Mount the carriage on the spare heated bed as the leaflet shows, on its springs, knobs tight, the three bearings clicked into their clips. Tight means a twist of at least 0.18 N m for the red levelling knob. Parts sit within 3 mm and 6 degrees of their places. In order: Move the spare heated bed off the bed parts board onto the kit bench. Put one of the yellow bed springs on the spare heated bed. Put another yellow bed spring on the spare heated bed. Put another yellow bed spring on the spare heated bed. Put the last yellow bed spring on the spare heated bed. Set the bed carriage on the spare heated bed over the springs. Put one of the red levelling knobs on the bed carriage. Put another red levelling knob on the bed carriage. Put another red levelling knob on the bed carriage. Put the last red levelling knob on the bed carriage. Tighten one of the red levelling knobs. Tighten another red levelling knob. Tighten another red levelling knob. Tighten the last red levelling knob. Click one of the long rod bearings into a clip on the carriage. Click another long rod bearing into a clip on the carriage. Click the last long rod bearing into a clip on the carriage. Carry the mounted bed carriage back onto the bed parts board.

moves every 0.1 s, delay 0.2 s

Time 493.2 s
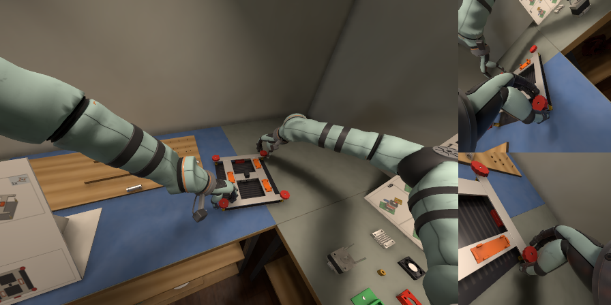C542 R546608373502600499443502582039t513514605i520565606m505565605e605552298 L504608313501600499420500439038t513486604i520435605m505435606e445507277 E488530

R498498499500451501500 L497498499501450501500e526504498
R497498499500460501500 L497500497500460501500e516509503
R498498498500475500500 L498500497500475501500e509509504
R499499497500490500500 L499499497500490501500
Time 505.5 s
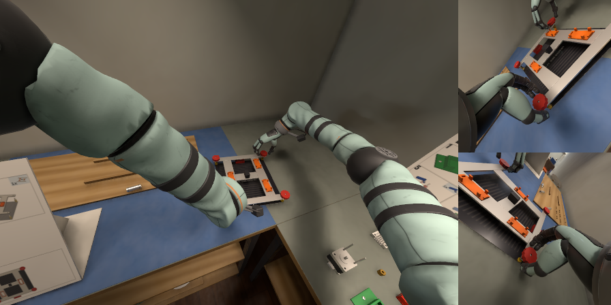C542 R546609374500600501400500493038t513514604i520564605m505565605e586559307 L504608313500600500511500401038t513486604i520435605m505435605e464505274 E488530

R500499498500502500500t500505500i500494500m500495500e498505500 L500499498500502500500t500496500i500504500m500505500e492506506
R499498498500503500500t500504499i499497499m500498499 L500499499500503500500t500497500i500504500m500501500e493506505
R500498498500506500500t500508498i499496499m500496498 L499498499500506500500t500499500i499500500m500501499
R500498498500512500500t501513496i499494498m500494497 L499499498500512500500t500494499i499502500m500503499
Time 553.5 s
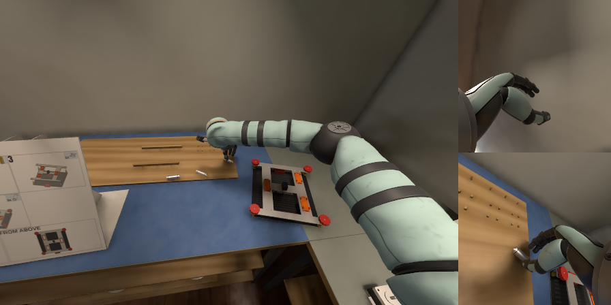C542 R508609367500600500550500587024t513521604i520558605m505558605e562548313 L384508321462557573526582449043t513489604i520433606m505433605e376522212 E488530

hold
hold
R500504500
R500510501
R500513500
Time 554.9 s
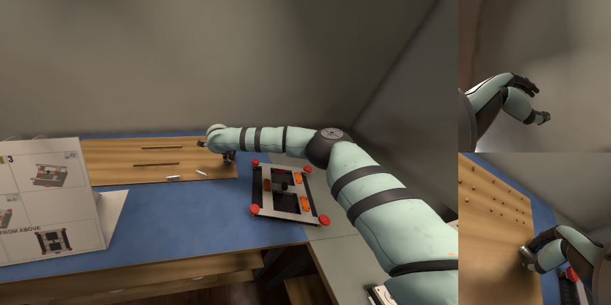C542 R508615368500600500550500587023t513522605i520557605m505557605e561551313 L384508321462557573526582449043t513489604i520433606m505433605e376522212 E488530

Rt500504499i500498499m500498499
Rt501509497i500495498m500496498
Rt501513496i499493498m500494498
hold
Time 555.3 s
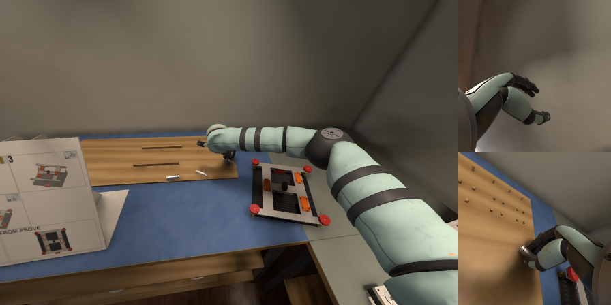C542 R508615368500600500550500587014t513526605i520552605m505553605e561551313 L384508321462557573526582449043t513489604i520433606m505433605e376522212 E488530

hold
R501498499m499494498
R501493499t501512496
R501486499
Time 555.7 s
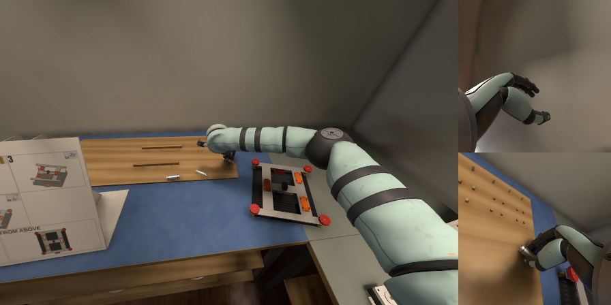C542 R508615368500600500550500587011t513528604i520551605m506552605e561551313 L384508321462557573526582449043t513489604i520433606m505433605e376522212 E488530

R501477499
R502467499
R505466494500493499500
R512474487499482498500
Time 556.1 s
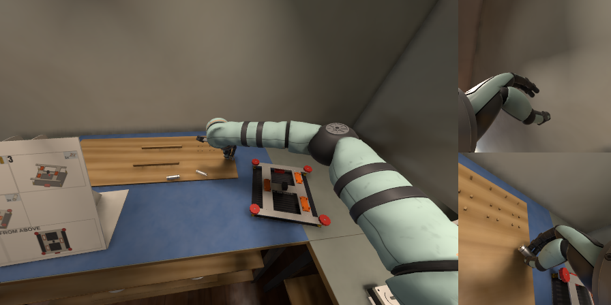C542 R508608368500600500550500587010t513528604i520551605m505551605e562548313 L384508321462557573526582449043t513489604i520433606m505433605e376522212 E488530

R518484483499474498500
R521493480499469498500
R522498479499467497500
R522499479499467497500
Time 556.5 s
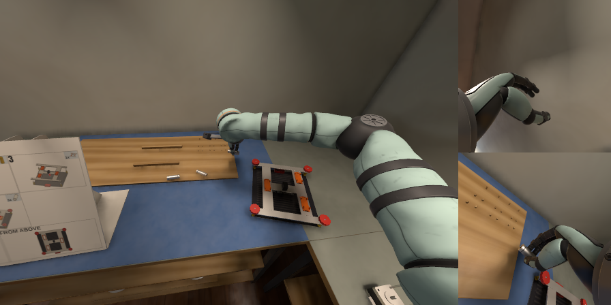C542 R514598363503600500522499598010t513528604i520551605m505551605e574542312 L384508321463557573526582449043t513489604i520433606m505433605e376522212 E488530

R521499479499467498500
R521499478499467498500e541498480
R522499478500468498500
R522499478501468498500
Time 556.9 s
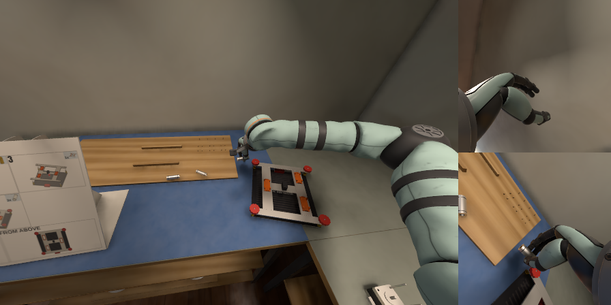C542 R522598354507600502472500596010t513528604i519551605m505551605e594544305 L384508322463557573526582449043t513489604i520433606m505433605e376522212 E488530

R522499478501467498500
R521499479501467498500
R521499479501467498500
R521499478501467499500
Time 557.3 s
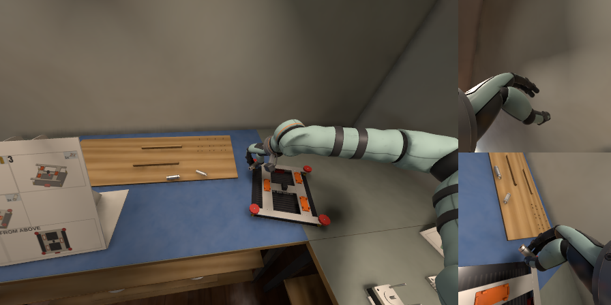C542 R532598345508599508430500572010t513528604i519551605m505551605e609542295 L384508322462557573526582449043t513489604i520433606m505433605e376522212 E488530

R521500479501468499500
R520501481501470499500
R515505485501477500500
R508512492500488500500
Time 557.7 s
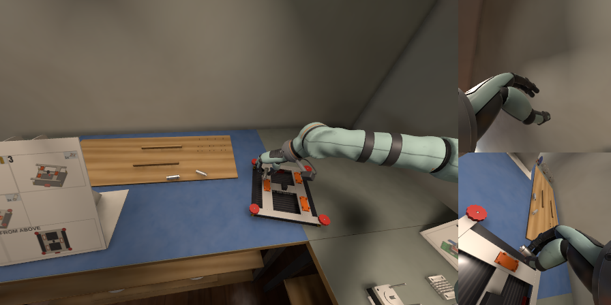C542 R540598336505599514405501531010t513528604i519551605m505551605e619540285 L384508322462557573526582449043t513489604i520433606m505433605e376522212 E488530

R503512497500496500500
R501506499499499500500
hold
hold
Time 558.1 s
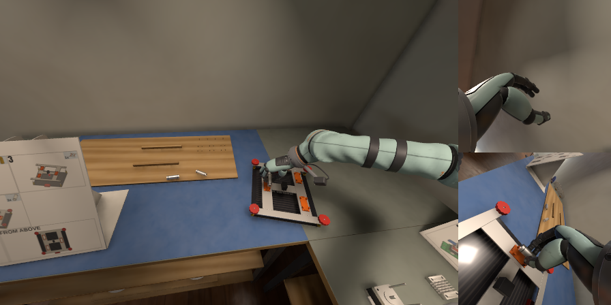C542 R543603333503599516401500515010t513528604i519551605m505551605e622541282 L384508322462557573526582449043t513489604i520433606m505433605e375522212 E488530

hold
hold
R499501500501499500500
R498504502501498500500
R498506501501499500500
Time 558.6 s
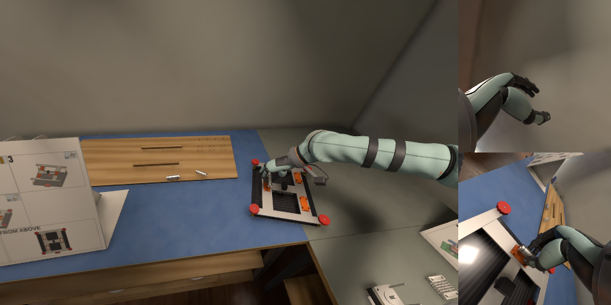C542 R543603333503599515401501514010t513528604i519551605m505551605e621542282 L384508322462557573526582449043t513489604i520433606m505433605e375522213 E488530

R499506500
R500505499
R501504499
R501502498
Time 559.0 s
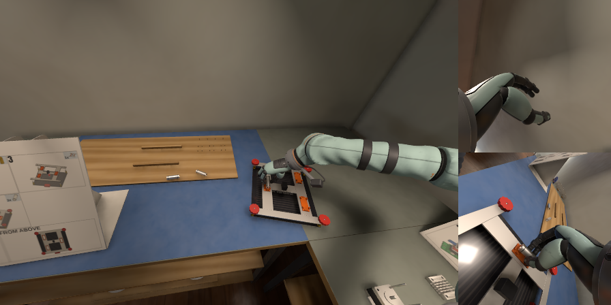C542 R543606334503599516401500513010t513528604i519551605m505551605e621543283 L384508322462557573526582449043t513489604i520433606m505433605e376522212 E488530

R500500497
R500500498495500500500
R500500500491500501500
R501501501490500502500
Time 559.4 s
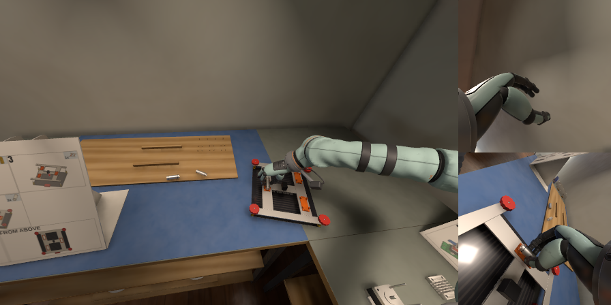C542 R543608333503599515401501513010t513528604i519551605m505551605e621544283 L384508322462557573526582449043t513489604i520433606m505433605e376522212 E488530

R501501501491500501500
Rt500511497i499493498
R500499499499500500500
hold
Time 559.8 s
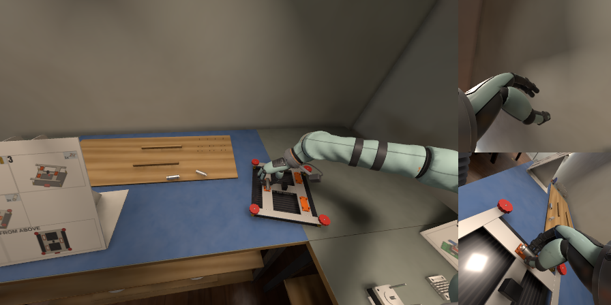C542 R543609334501600501401501513010t513528604i519551605m505551605e619546286 L384508322462557573526582449043t513489604i520433606m505433605e376522212 E488530

hold
Rt501508497i500495498m500496498
Rt500503499i500498499m500499499
Rt500499500i500501500m500501500
Rt500499500i500501500m500501500
Rt500498500i500502500m500502500
Rt500498500i500503500m500503500
Rt500497500i499504500m500503500
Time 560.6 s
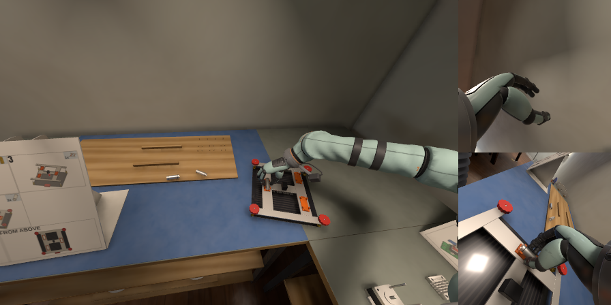C542 R543609334501600501401501513014t512526604i520553605m505553605e619546286 L384508322462557573526582449043t513489604i520433606m505433605e376522212 E488530

Rt500497500i500502500
Ri500501500
hold
R500498499
R500497499499500500500
R501496499
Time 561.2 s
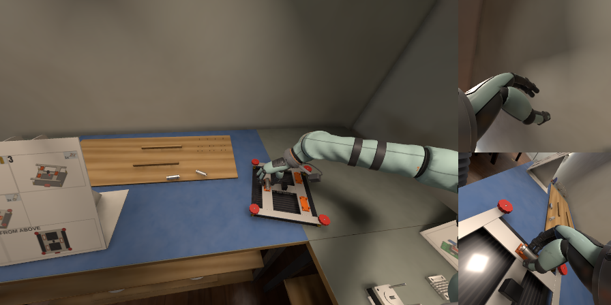C542 R543609334501600501401501513020t512523604i519556605m505556605e619546286 L384508322462557573526582449043t513489604i520433606m505433605e376522212 E488530

R500493499
R500489499
R501489499
R500491499
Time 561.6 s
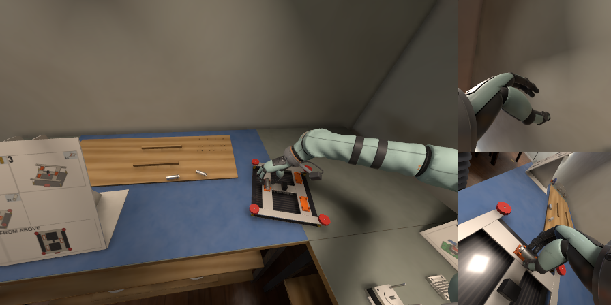C542 R543607334501600500401501513021t512523604i519556605m505556605e619546286 L384508322462557573526582449043t513489604i520433606m505433605e376522212 E488530

R500494499
hold
hold
hold
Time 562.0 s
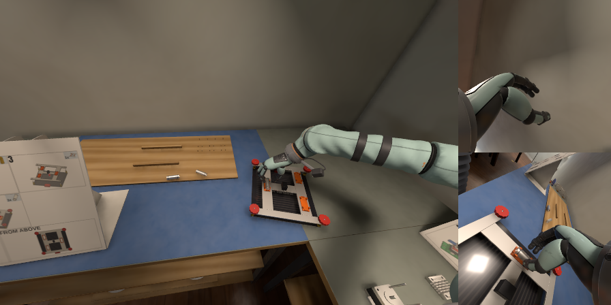C542 R543604334501600500401501513021t512523604i519556605m505556605e619544286 L384508322462557573526582449043t513489604i520433606m505433605e376522212 E488530

hold
hold
R500499498
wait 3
Rt501505500i501496500m500496500
R500499498
Ri500495500m500496500
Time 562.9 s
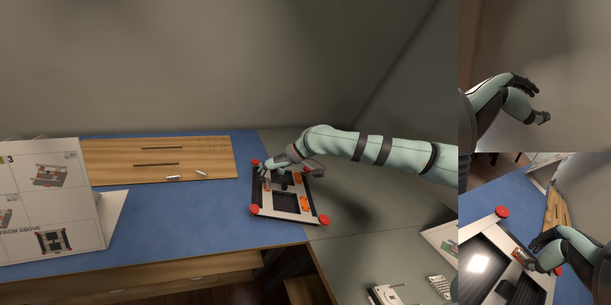C542 R543604334501600500401501513020t512523604i519556605m505556605e619544285 L384508322462557573526582449043t513489604i520433606m505433605e376522212 E488530

R501499499t500504500i500495500m500496500
R501500499t500504500i500495500m500496500
R500500499i500495500m500496500
R500501499t500504500i500495500m500496500
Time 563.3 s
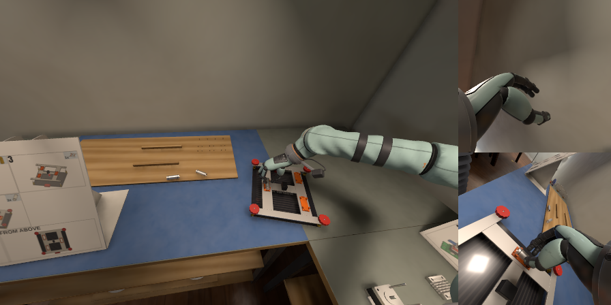C542 R543604333501600500401501513009t513528604i520550605m505551605e619544285 L384508322462557573526582449043t513489604i520433606m505433605e376522212 E488530

R500503499t500504500i500495500m500496500
R500504499t500504500i500495500m500496500
R500505499t500504500m500495500
R501507499t500501499i499498499m500499500
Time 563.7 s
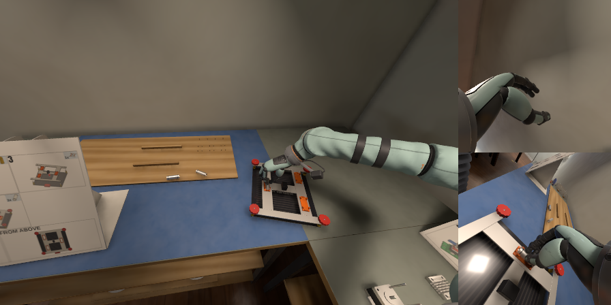C542 R543606333501600500401501513000t513533604i520544606m505546605e619545286 L384508322462557573526582449043t513489604i520433606m505433605e376522212 E488530

R503509499t501508497i498495498m500497499
R503510499499500500500t501509497
R503511499t501508498i499496499
hold
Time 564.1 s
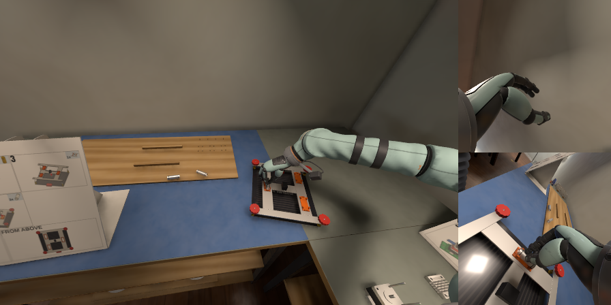C542 R542606334500600501401500513000t513533604i520542605m505543604e619546287 L384508322463557573527582449043t513489604i520433606m505433605e376522213 E488530

hold
hold
R503503499m500498500
R502495500499501500500t501503499i500501500m500502501e498494501
R493487502500508500500t500494500i501509501m500509501
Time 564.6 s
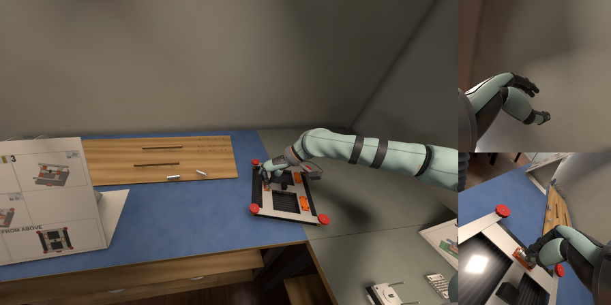C542 R542606334500600501401500513000t513534605i520541605m505543604e619546287 L384508322462557573527582449043t513489604i520433606m505433605e376522214 E488530

R482481503500517500500t500487500i501515500m500513501
R472487504500526500500t500487500i501515501m500512501
R465494506501531500500t500491500i500512499
R462498508501532500500i500506499
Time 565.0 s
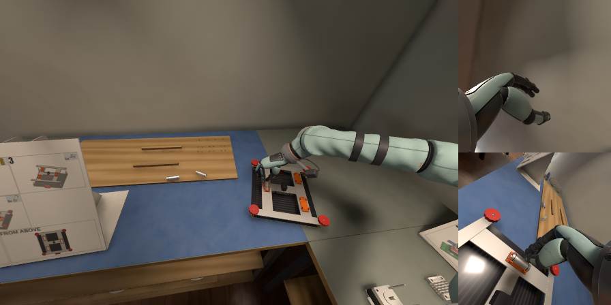C542 R538603335501600500403501526006t513530604i520546607m505551605e617543287 L384508322462557573526582449043t513489604i520433606m505433605e375522212 E488530

R462499509501533500500
R463498509501533500500
R463497509502533500500
R463498508502533500500
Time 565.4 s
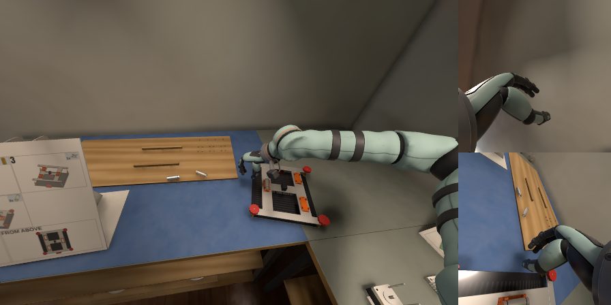C542 R523602339501600499427502568024t513521604i520557605m505558606e607542297 L384509322462557573526582449043t513489604i520433606m505433605e376522213 E488530

R463499508501534500500
R463499508501533500500
R463499509502533499500
R463499508501533499500e432491509
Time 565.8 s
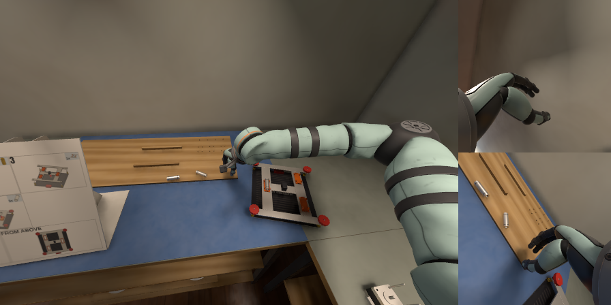C542 R506602343500600499469501595024t513521604i520557605m505558606e586542308 L384508322462557573526582449043t513489604i520433606m505433605e376522213 E488530

R464499507501533500500e431493503
R467505507501530499500
R472512506501525499500
R484516503501515500500
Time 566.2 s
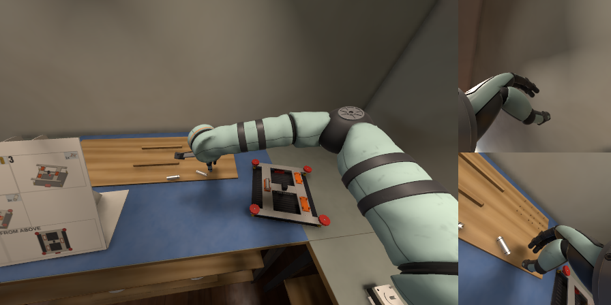C542 R490601347500600499518501598024t513521604i520557605m505558606e558539312 L384508322462557573527582449043t513489604i520433606m505433605e376522212 E488530

R496516500
R501509499501501500500
hold
R501500499
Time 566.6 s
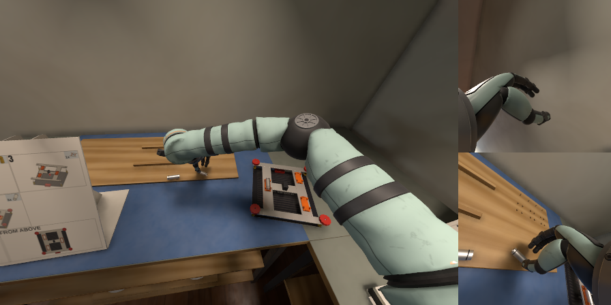C542 R482608349501600500541500591024t513521604i520557605m505558606e543543311 L385508321462557573527582449043t513489604i520433606m505433605e376522212 E488530

hold
hold
hold
R502498499
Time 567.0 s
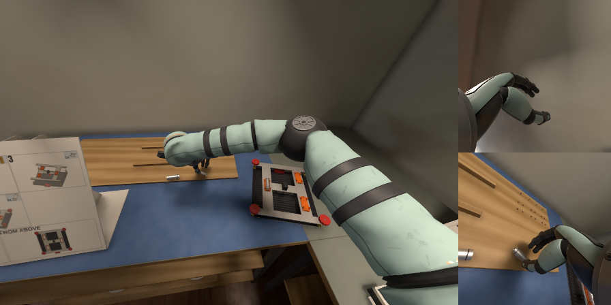C542 R482609349501600500542499591024t513521604i520557605m505558606e542543310 L385508321462557573526582449043t513489604i520433606m505433605e376522212 E488530

R503498499
hold
hold
hold
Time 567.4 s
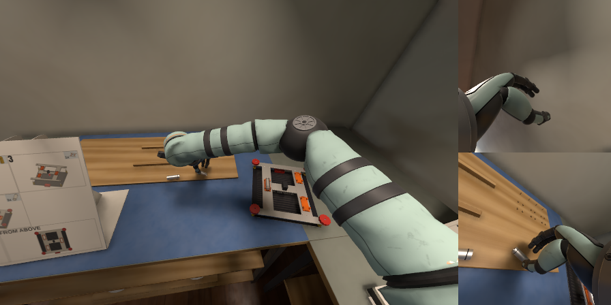C542 R482609349501600500542499591024t513521604i520557605m505558606e543543310 L385508321462557573526582449043t513489604i520433606m505433605e376522212 E488530

R500504499
R499510500
R499512500
R500511500
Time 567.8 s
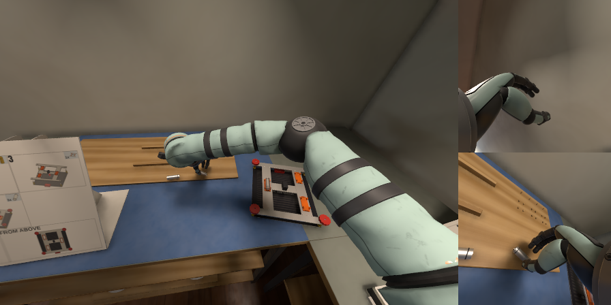C542 R482611349501600500542499591024t513521604i520557605m505558606e543544311 L385508321462557573526582449043t513489604i520433606m505433605e376522212 E488530

R501506499
hold
hold
hold
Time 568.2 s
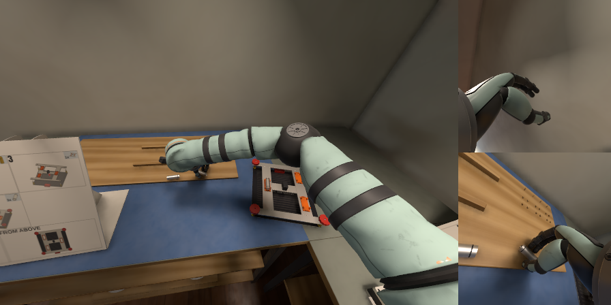C542 R482615349501600500542499591024t513521604i520557605m505558606e541547310 L385508321462557573526582449043t513489604i520433606m505433605e376522212 E488530

R501499499t500505500i500495500m500494500
hold
Rt500505500i500495500m500494500
Rt500504500i500496500m500496500
Rt500502499i499498499m500498499
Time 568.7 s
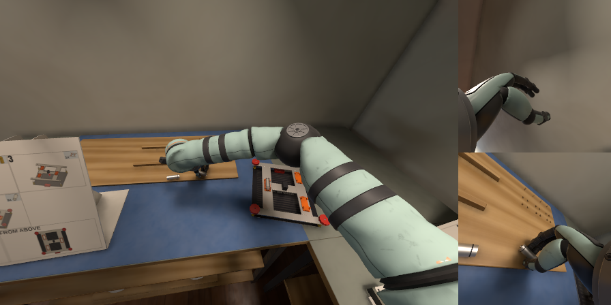C542 R482615349501600500542499591016t513525604i520553605m505553606e541547310 L385508321462557573526582449043t513489604i520433606m505433605e376522212 E488530

Rt501507498i499496499m500496498
Rt501512496i499495498m500494497
Rt501513496i499495498
Ri499494498m500494497
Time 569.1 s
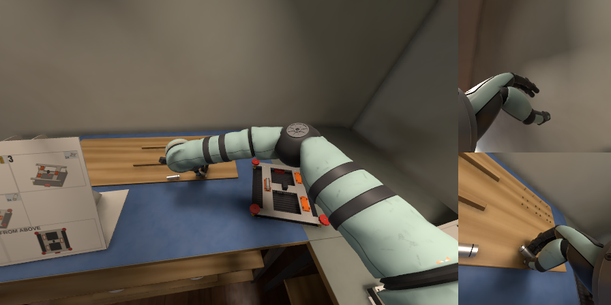C542 R482615349501600500542499591012t513527604i520551605m505551605e541547310 L385508321462557573526582449043t513489604i520433606m505433605e376522212 E488530

hold
R501493499
R501486499m499494498
R502478499
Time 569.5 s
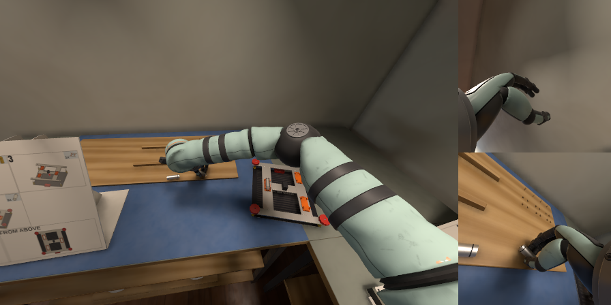C542 R482615349501600500542499591011t513527604i520551605m506550605e541547310 L385508321462557573526582449043t513489604i520433606m505433605e376522212 E488530

R503469499500499500500
R512467499499494500500
R529473498499485499500
R544483497499476498500
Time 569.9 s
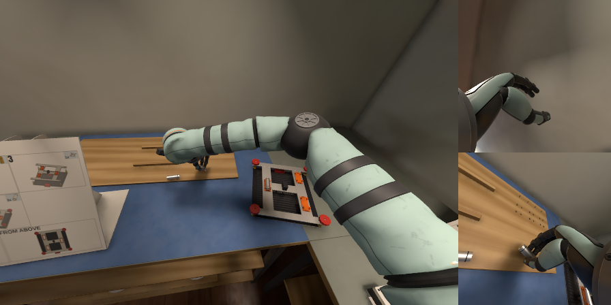C542 R483604349501600500540500592011t513527604i520551605m505550605e543542310 L385508321462557573526582449043t513489604i520433606m505433605e376522212 E488530

R552492496499471497500
R556497495499469497500
R556499495499469497500
R556499495500468497500
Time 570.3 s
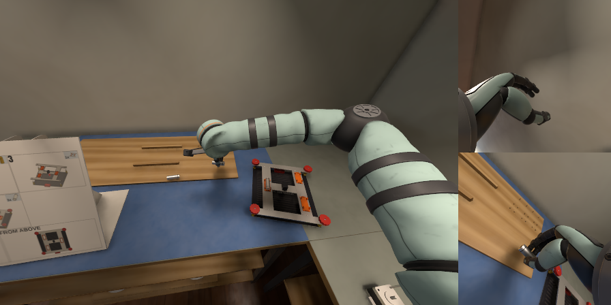C542 R501598348504600500504499600011t513527604i520551605m505550605e567538312 L385508321463557573526582449043t513489604i520433606m505433605e376522212 E488530

R557499495500468498500
R557499495500468498500
R557499495500468497500
R557499495501468498500
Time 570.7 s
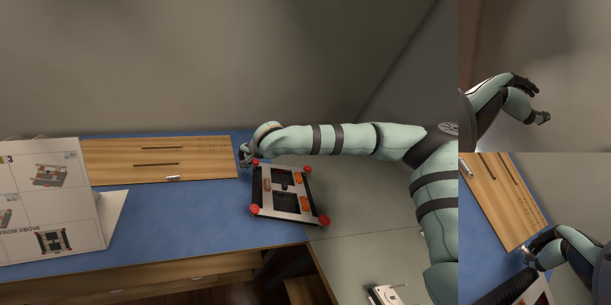C542 R525598346507600503457500590011t513527604i520551605m505550605e599540302 L384508321463557573526582449043t513489604i520433606m505433605e376522212 E488530

R557499495501469498500
R557499495501469498500
R557499496502468499500
R555500496502469500500
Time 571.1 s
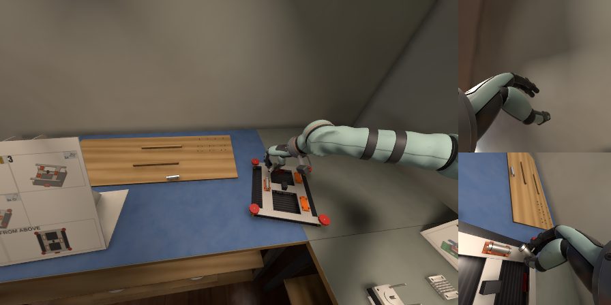C542 R550598344508599509420501560011t513527604i520551605m505550605e619538284 L384508322462557573526582449043t513489604i520433606m505433605e375522212 E488530

R550501496502472500500
R537505497501479500500
R520511499501489500500
R507511499
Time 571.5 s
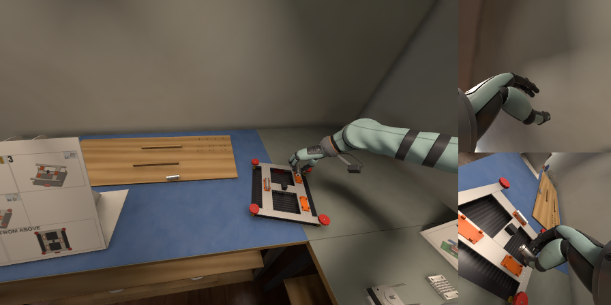C542 R572599342504599515402500521011t513527604i520551605m505550605e626536272 L384508322462557573526582449043t513489604i520433606m505433605e375522213 E488530

Rt500512496
R500500498
hold
hold
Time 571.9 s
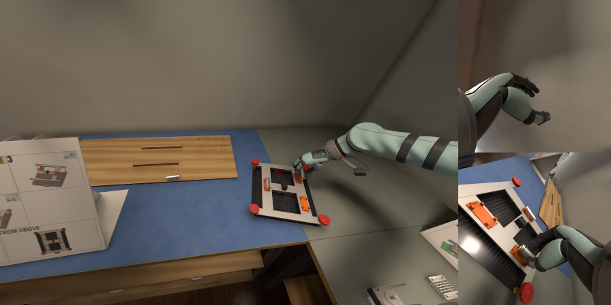C542 R575603342503599516401500515010t513528604i520551605m505550605e627538271 L384508322462557573526582449043t513489604i520433606m505433605e375522212 E488530

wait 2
R499498500
hold
R499498499500499500500
hold
